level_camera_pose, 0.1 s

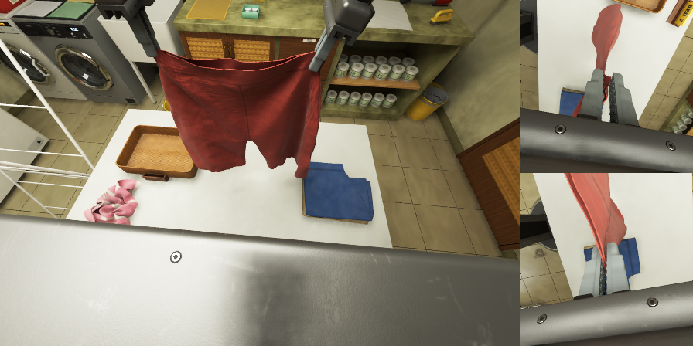R 118 248 397, -26 97 3, 8 0 100, 4. L -230 233 426, 0 100 0, 8 0 100, 9. Base. Head 5 62. Camera 816, 0 88 47, 100 0 0
R530562349474597503508500600004 L442558357500600500508500600009 B500500500 E500500

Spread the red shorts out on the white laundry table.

R530562349474597503508499600005 L443558356500600500508500600005
